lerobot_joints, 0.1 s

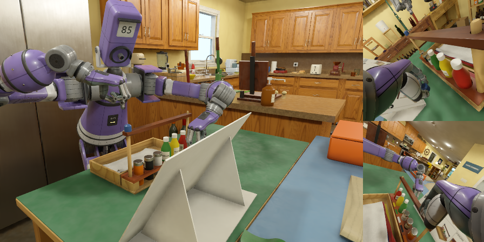R joints 129 63 -71 114 116 -57 -8, 474 -103 267, 5 32 -94, 46 83 31, 0, tips 21 44 80, 17 46 124, 6 44 75, -10 41 66. L joints 113 46 -74 82 114 -72 -54, 563 137 103, 0 -7 -100, -7 100 -7, 14, tips 14 -33 124, 24 -62 126, 6 -61 125, -10 -42 56. Torso joints 324. Base. Camera 1218 -372 424, -80 54 -26, 56 83 1
{"right_j1.pos": 128.6, "right_j2.pos": 63.1, "right_j3.pos": -70.8, "right_j4.pos": 114.2, "right_j5.pos": 115.8, "right_j6.pos": -56.7, "right_j7.pos": -7.8, "right_grip.pos": 0, "right_thumb_x.pos": 21.4, "right_thumb_y.pos": 44.0, "right_thumb_z.pos": 80.3, "right_index_x.pos": 17.4, "right_index_y.pos": 46.4, "right_index_z.pos": 124.0, "right_middle_x.pos": 6.3, "right_middle_y.pos": 43.6, "right_middle_z.pos": 74.5, "right_ring_x.pos": -9.9, "right_ring_y.pos": 40.6, "right_ring_z.pos": 65.8, "left_j1.pos": 113.4, "left_j2.pos": 45.7, "left_j3.pos": -73.6, "left_j4.pos": 82.4, "left_j5.pos": 114.2, "left_j6.pos": -72.5, "left_j7.pos": -53.7, "left_grip.pos": 14, "left_thumb_x.pos": 14.4, "left_thumb_y.pos": -32.7, "left_thumb_z.pos": 124.3, "left_index_x.pos": 24.2, "left_index_y.pos": -61.7, "left_index_z.pos": 125.7, "left_middle_x.pos": 5.8, "left_middle_y.pos": -61.0, "left_middle_z.pos": 124.9, "left_ring_x.pos": -10.0, "left_ring_y.pos": -42.0, "left_ring_z.pos": 56.0, "t1.pos": 323.7, "forward.pos": 0.0, "left.pos": 0.0, "turn_left.pos": 0.0}

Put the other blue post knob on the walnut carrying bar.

{"right_j1.pos": 128.9, "right_j2.pos": 63.0, "right_j3.pos": -70.7, "right_j4.pos": 114.1, "right_j5.pos": 115.8, "right_j6.pos": -56.9, "right_j7.pos": -7.6, "right_grip.pos": 0, "right_thumb_x.pos": 21.3, "right_thumb_y.pos": 44.1, "right_thumb_z.pos": 80.3, "right_index_x.pos": 16.9, "right_index_y.pos": 47.4, "right_index_z.pos": 124.7, "right_middle_x.pos": 6.6, "right_middle_y.pos": 43.5, "right_middle_z.pos": 74.4, "right_ring_x.pos": -9.9, "right_ring_y.pos": 40.7, "right_ring_z.pos": 65.8, "left_j1.pos": 119.1, "left_j2.pos": 46.7, "left_j3.pos": -74.9, "left_j4.pos": 83.5, "left_j5.pos": 116.3, "left_j6.pos": -73.8, "left_j7.pos": -49.5, "left_grip.pos": 0, "left_thumb_x.pos": 16.5, "left_thumb_y.pos": -47.1, "left_thumb_z.pos": 120.1, "left_index_x.pos": 22.6, "left_index_y.pos": -52.8, "left_index_z.pos": 122.5, "left_middle_x.pos": 5.7, "left_middle_y.pos": -55.1, "left_middle_z.pos": 122.6, "left_ring_x.pos": -10.0, "left_ring_y.pos": -42.0, "left_ring_z.pos": 55.9, "t1.pos": 321.8, "forward.pos": -0.1, "left.pos": -0.1, "turn_left.pos": 0.0}
